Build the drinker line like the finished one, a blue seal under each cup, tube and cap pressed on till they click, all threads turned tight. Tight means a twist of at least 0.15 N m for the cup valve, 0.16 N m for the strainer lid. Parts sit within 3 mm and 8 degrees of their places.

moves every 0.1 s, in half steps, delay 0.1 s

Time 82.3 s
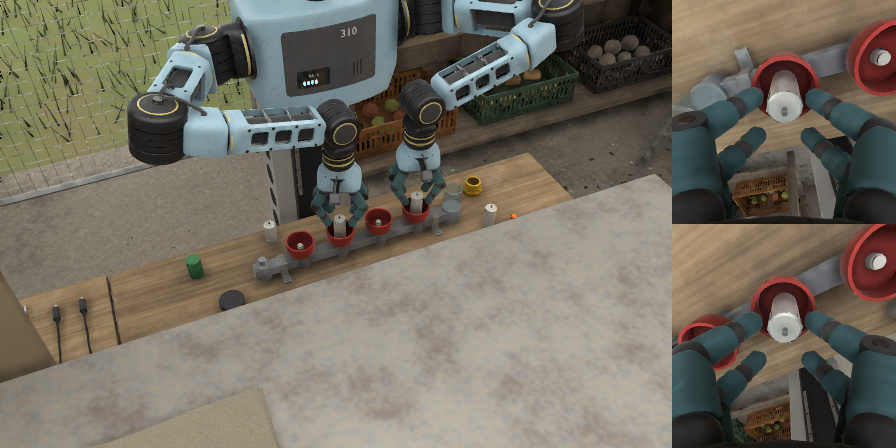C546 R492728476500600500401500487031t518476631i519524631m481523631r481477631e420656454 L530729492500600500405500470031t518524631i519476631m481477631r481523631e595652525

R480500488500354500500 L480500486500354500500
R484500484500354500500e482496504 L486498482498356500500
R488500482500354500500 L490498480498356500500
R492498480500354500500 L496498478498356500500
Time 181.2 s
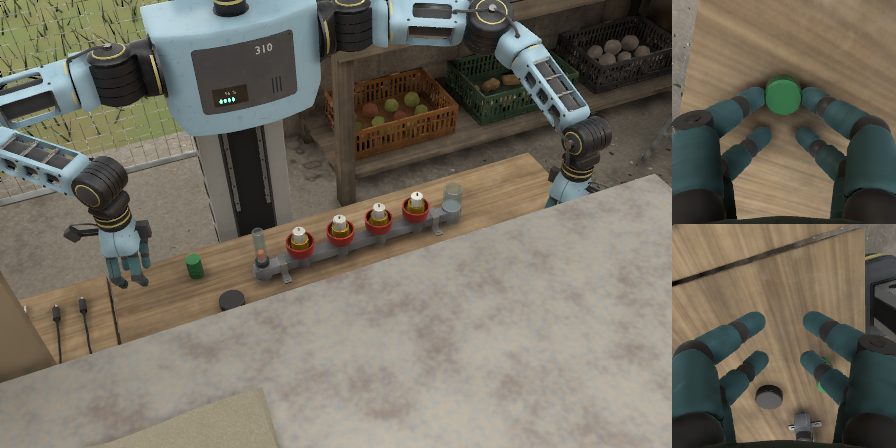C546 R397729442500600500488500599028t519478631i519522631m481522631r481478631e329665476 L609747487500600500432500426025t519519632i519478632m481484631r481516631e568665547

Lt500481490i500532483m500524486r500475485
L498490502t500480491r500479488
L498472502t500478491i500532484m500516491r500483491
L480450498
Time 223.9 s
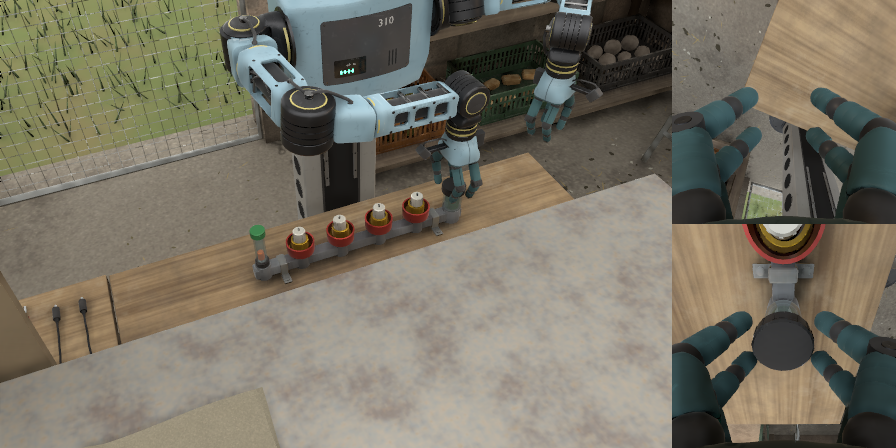C546 R551727495500600500443500582047t519468631i519531631m481532631r481469631e480665468 L603714526499600500433500426039t519528631i519473631m481473631r481527631e621666600

R498498500500352500500
R498498500500354498500
R498498500500354498500
R498500502500354498500
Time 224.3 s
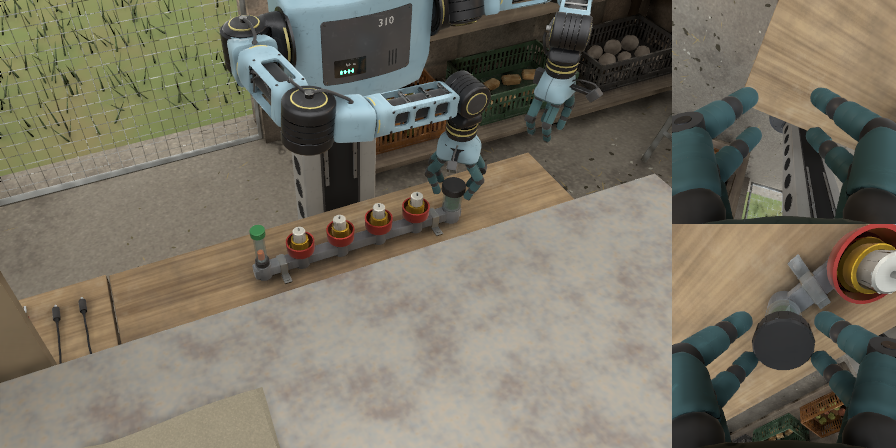C546 R552727495500600500400500508047t519468631i519531631m481532631r481469631e480664468 L603714526499600500433500426039t519528631i519473631m481473631r481527631e621666600

R498500502498352500500
R498500502498352500500
R498498502500352500500
R498498502500352500500
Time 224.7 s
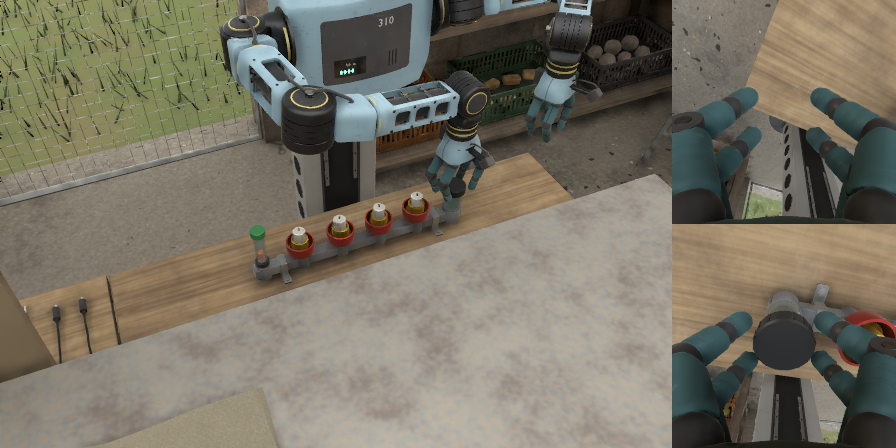C546 R552727495500600500430500428047t519468631i519531631m481532631r481469631e480664468 L603714526499600500433500426039t519528631i519473631m481473631r481527631e621666600

R498498502500352500500
R498500502500354500500
R498500502500354500500
R498500502500354500500
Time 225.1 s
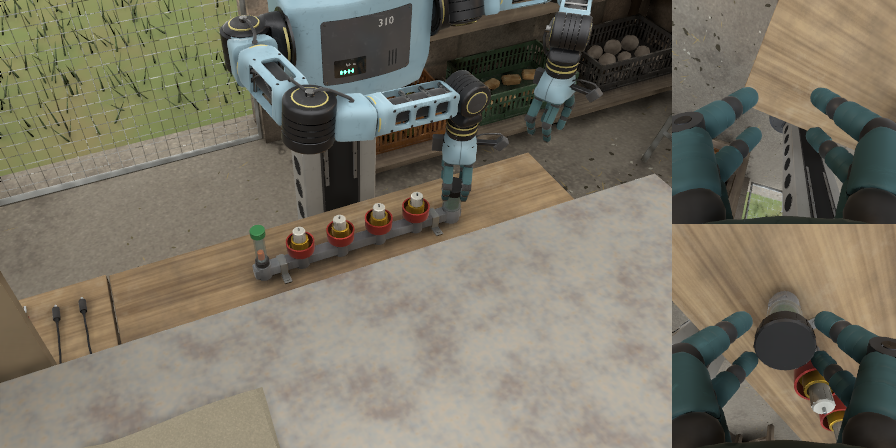C546 R552727496500600500511500401047t519468631i519531631m481532631r481469631e481664468 L603714526499600500433500426039t519528631i519473631m481473631r481527631e621666600

R496498502500352500500
R496498500500352500500
R496498500500352500500
R498500500500364500500
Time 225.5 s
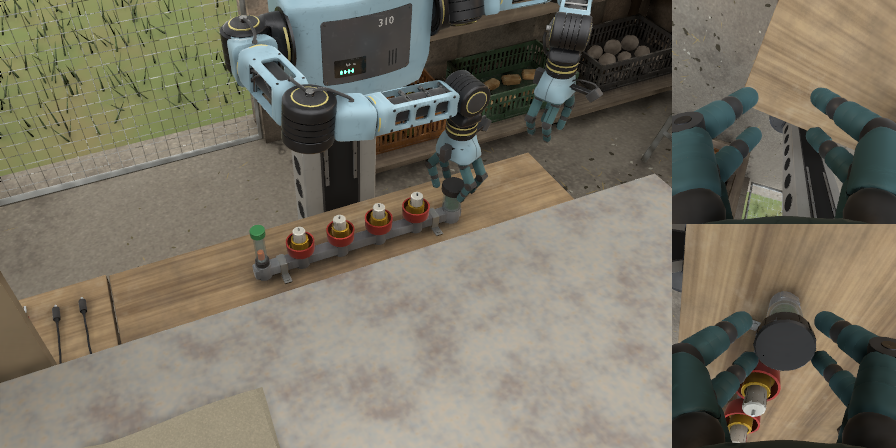C546 R552727496500600500584500446047t519468631i519531631m481532631r481469631e480664468 L603714526499600500433500426039t519528631i519473631m481473631r481527631e621666600

R498500502500382500500
R498500502500414500500
R496498502500452500500
hold
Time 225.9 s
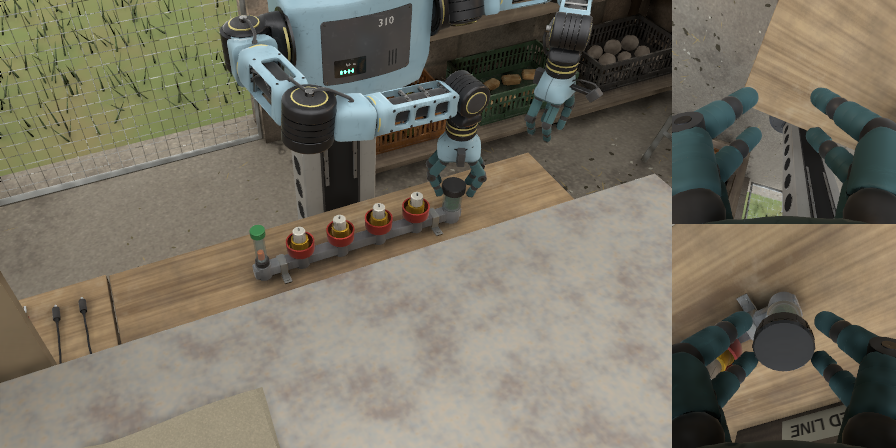C546 R552727496500600500600500500047t519468631i519531631m481532631r481469631e480664468 L603714526499600500433500426039t519528631i519473631m481473631r481527631e621666600

hold
hold
hold
Rt499512500i500488500m500488500r500512500
hold
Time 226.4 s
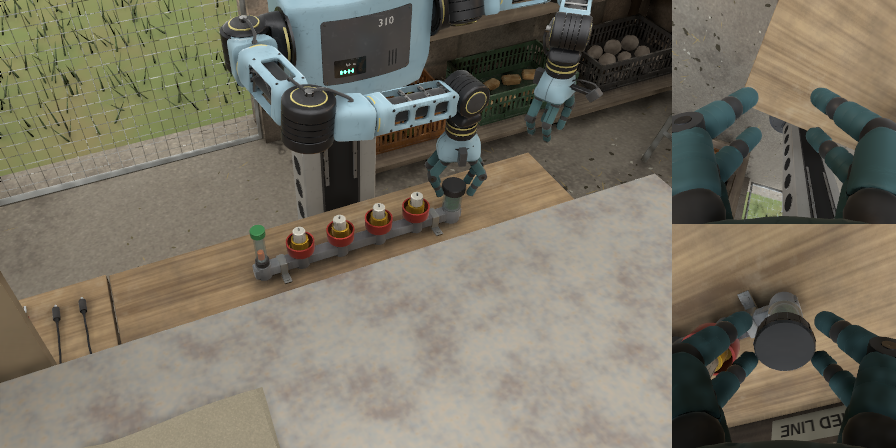C546 R551727496500600500600500502042t519471631i519529631m481530631r481471631e480664468 L603714526499600500433500426039t519528631i519473631m481473631r481527631e621666600

R498500500500502500500t500506500i500495500m500495500r500505500
R498500500500504500500t500505497i500489496m500488496r500511496
R498500500500506500500t500513494i500477490m500475490r500524490
R498500502500512500500t500517493i500472488m500471487r500529488
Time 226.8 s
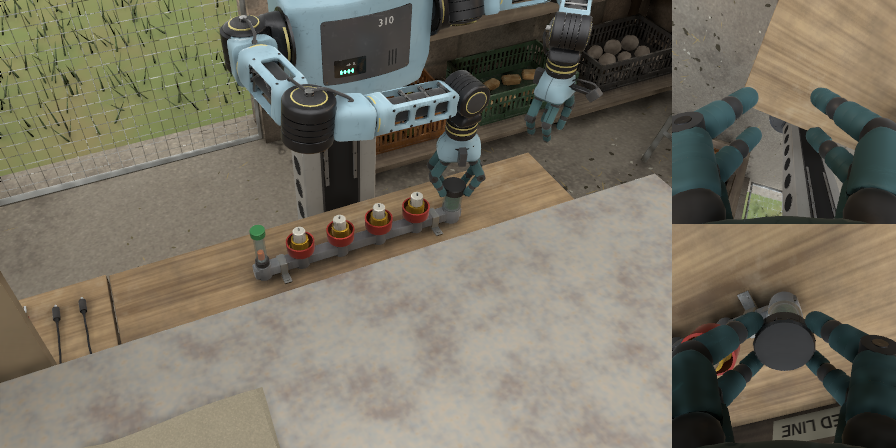C546 R552727496500600500600500500028t519478630i519522631m481524631r481476631e480664468 L603714526499600500433500426039t519528631i519473631m481473631r481527631e621666600

R498498502500528500500i500474489m500472488
R498498502500550500500t500514495m500473489
R498498502500586498500
R498498500500618498500
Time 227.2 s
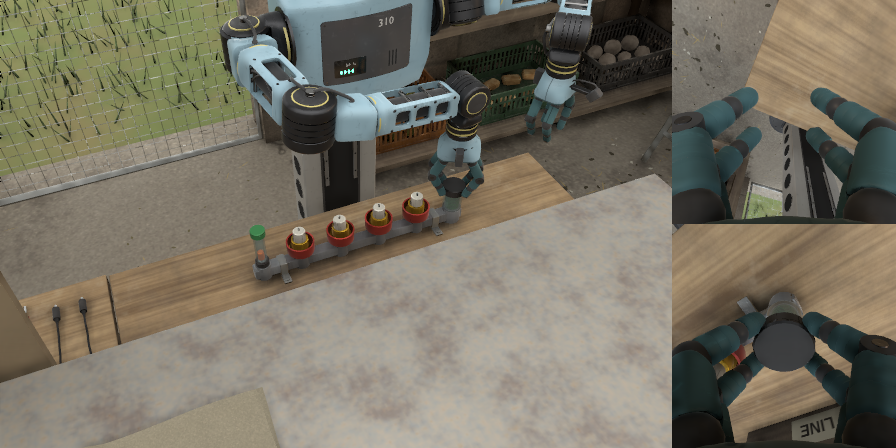C546 R552727496500600500596500473027t519479630i519522630m481523631r481476631e481664468 L603714526499600500433500426039t519528631i519473631m481473631r481527631e621666600

R498498500500638498500t499515494i500473488m500471487r500530487
R498498500500646500500t499518493i500470485m500468485r500533484
R498498500500648500500t499520492i500466483m500465482r500536481
R496498500500648498500t500521491i500465481m500463480r500538480
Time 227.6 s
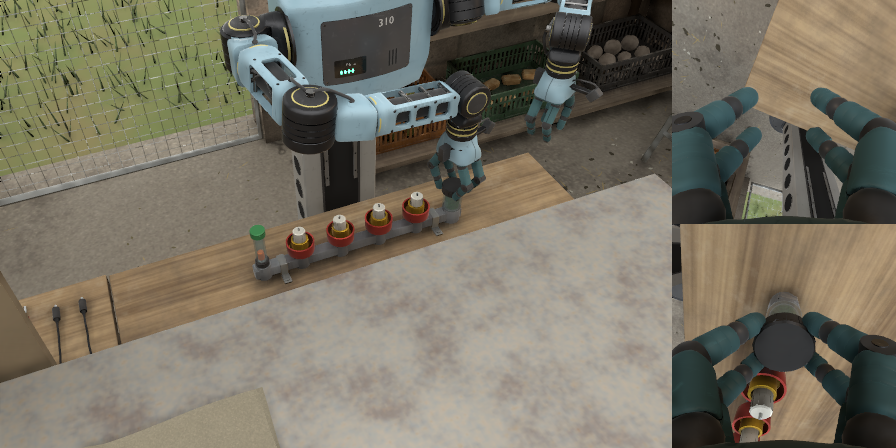C546 R552727495500600500544500410026t519479629i519521630m481523631r481477630e481664469 L603714526499600500433500426039t519528631i519473631m481473631r481527631e621666600

R496498500500648498500
R496498500500648498500
R496498502500648498500
R496498502500648498500
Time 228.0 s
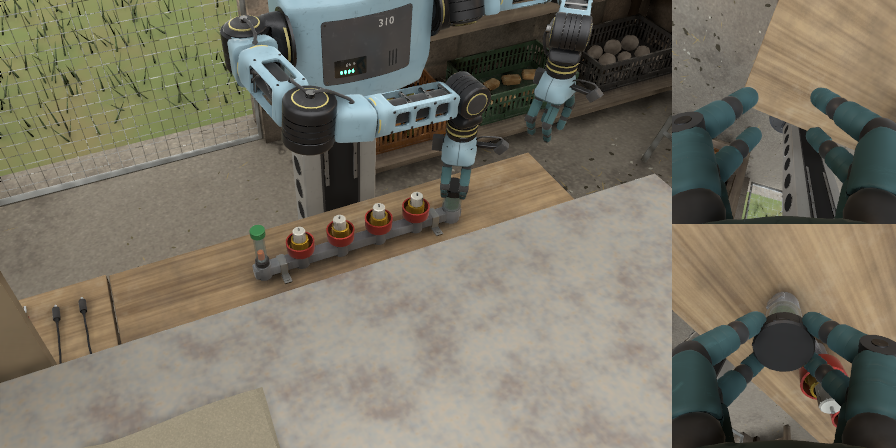C546 R552728495500600500458500409026t520480629i519521630m481522630r481477630e480664468 L603714526499600500433500426039t519528631i519473631m481473631r481527631e621666600

R496498502500646500500
R496498502500646500500
R496498502500648500500
R496498502500648498500
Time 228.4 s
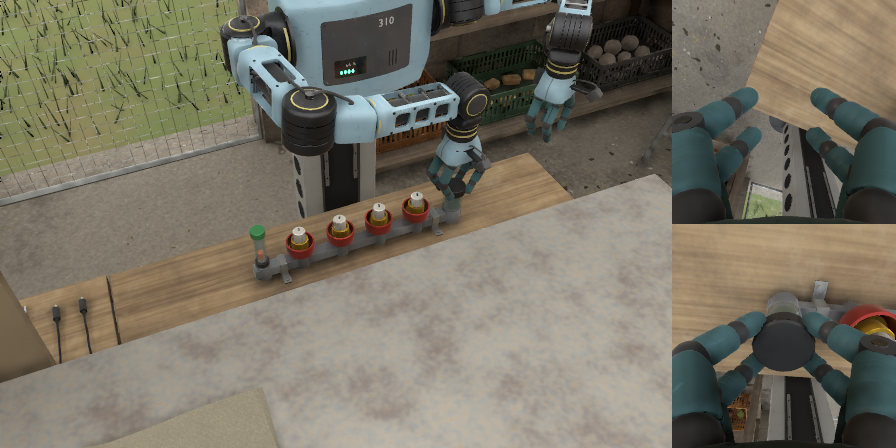C546 R552728495500600500403500475026t520479629i519521630m481522630r481477630e480665468 L603714526499600500433500426039t519528631i519473631m481473631r481527631e621666600

R496498502500648500500
R498498502500648500500
R498498502500648500500
R498498502500648500500
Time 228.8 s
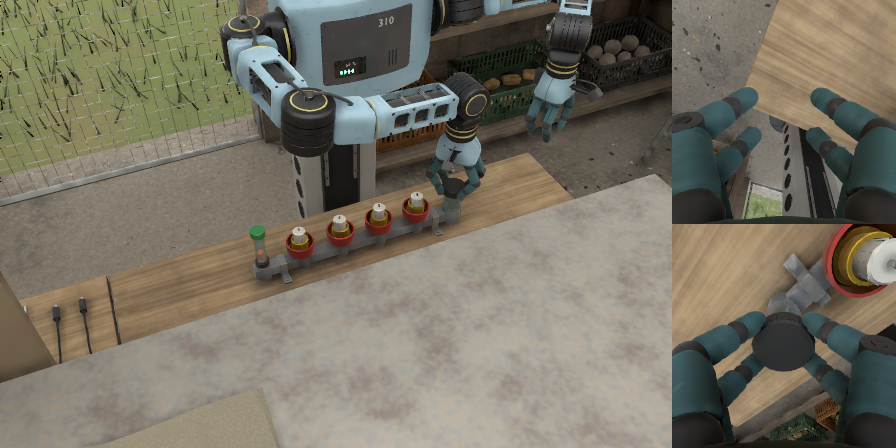C546 R551728495500600500419500559026t520480629i519521630m481522630r481477630e480665468 L603714526499600500433500426039t519528631i519473631m481473631r481527631e621666600

R498498502500648500500
R498498502500648500500
R498498502500648500500t498520492i501465481m501464481r501538479
R498498502500644500500
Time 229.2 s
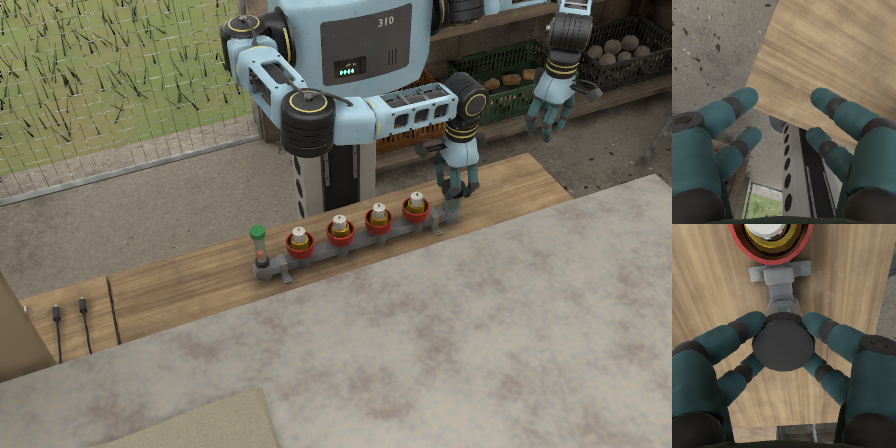C546 R551728495500600500495500600026t520479629i519521630m481522630r481477630e480666468 L603714526499600500433500426039t519528631i519473631m481473631r481527631e621666600

R498498502500628500500
R498498502500604500500i501465481m501464481r501537480
R498496502500566500500
hold
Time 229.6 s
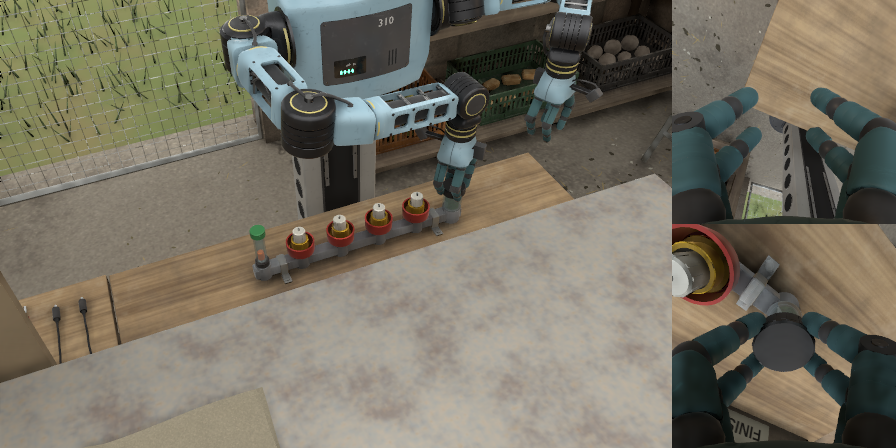C546 R551728495500600500557500582026t519479629i519521630m481522630r481477630e480666468 L603714526499600500433500426039t519528631i519473631m481473631r481527631e621666600

R498496502500510500500t499518493i501468484m501467484r501535482
Rt499513496i501476490m501475490r501527488
Ri501476490m501475490r501528488
Rt499510497i501481493m501480493r501522492
Rt500504499i500493498m500493498r500508498
R498498500500498500500t500499500i500501500m500501500r500499500
R498498500500494500500t500498500i500503500m500503500r500497500
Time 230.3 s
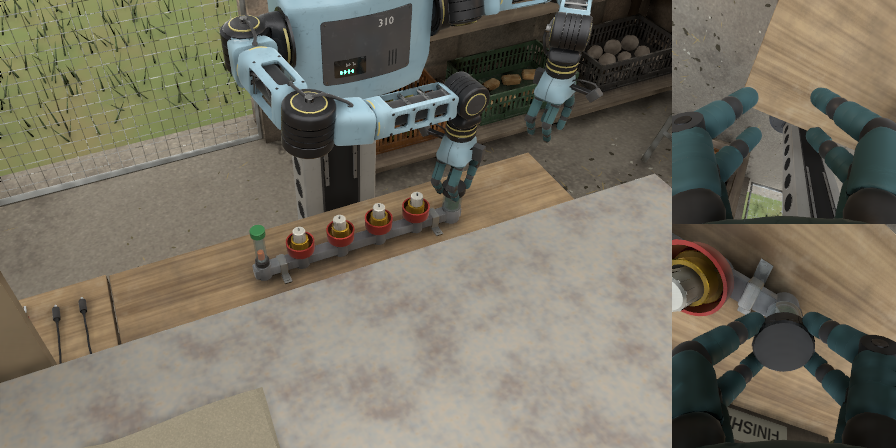C546 R551728496500600500560500580028t519478630i519522630m481524631r481475631e480666468 L603714526499600500433500426039t519528631i519473631m481473631r481527631e621666600

R498498500500486500500t500496500i500504500m500504500r500496500
R498498500500470500500t500493500i500507500m500506500r500494500
R498498500500448500500t500492501i500508500m500506500
R496500500500414500500t500495501i500505500m500504500r500498500
